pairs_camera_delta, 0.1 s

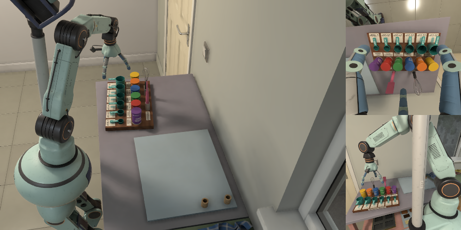R -312 -244 1853, -3 74 67, 41 -60 68, 142, tips 0 -82 146, 71 41 147, -71 41 147. Base. Camera 1344, 4 -74 -67

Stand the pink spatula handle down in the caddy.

done
